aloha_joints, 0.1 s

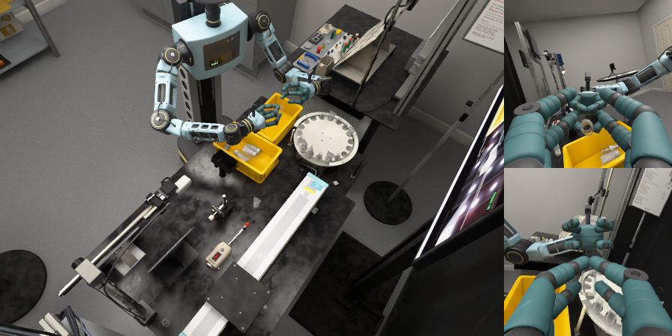R joints 54 39 -52 92 142 -51 2, 511 1 1058, 0 100 0, 97 0 26, 0, tips 18 -5 131, 19 9 131, -19 16 131, -19 -16 131. L joints 33 14 -5 90 117 -81 15, 500 67 1099, -6 -97 22, -97 0 -26, 27, tips 19 21 131, 19 -22 131, -19 -22 131, -19 22 131. Torso joints 635. Base. Camera 1170 -691 2110, -40 35 -85, 60 80 5
[0.572, 0.247, -0.088, 1.575, 2.044, -1.420, 0.266, 0.24, 0.019, 0.021, 0.131, 0.019, -0.022, 0.131, -0.019, -0.022, 0.131, -0.019, 0.022, 0.131, 0.943, 0.689, -0.905, 1.606, 2.477, -0.891, 0.029, 0.00, 0.018, -0.005, 0.131, 0.019, 0.009, 0.131, -0.019, 0.016, 0.131, -0.019, -0.016, 0.131, 0.635, 0.000, 0.000, 0.000]

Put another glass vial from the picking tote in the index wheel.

[0.581, 0.240, -0.096, 1.552, 2.048, -1.430, 0.260, 0.24, 0.019, 0.021, 0.131, 0.019, -0.022, 0.131, -0.019, -0.021, 0.131, -0.019, 0.021, 0.131, 0.941, 0.689, -0.904, 1.607, 2.478, -0.890, 0.028, 0.00, 0.018, -0.002, 0.129, 0.019, 0.005, 0.129, -0.019, 0.011, 0.129, -0.019, -0.010, 0.129, 0.635, 0.000, 0.000, 0.000]
